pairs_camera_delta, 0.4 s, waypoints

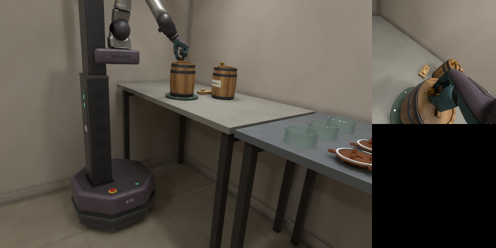R -33 -376 1413, -3 94 34, 84 -16 51, 0, tips 15 36 124, 16 57 126, 6 45 63, -11 43 56, -22 41 51. Base. Camera 1073, 6 -95 -29

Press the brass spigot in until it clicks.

position x=-1 y=+4 z=+1 grip=-1 thumb thumb_x=+4 thumb_y=+27 thumb_z=-11 index index_x=+5 index_y=-28 index_z=-14 middle middle_x=+0 middle_y=+0 middle_z=+0 ring ring_x=+0 ring_y=+0 ring_z=+0 little little_x=+0 little_y=+0 little_z=+1 | base forward=+0 left=+0 turn_left=+0.0
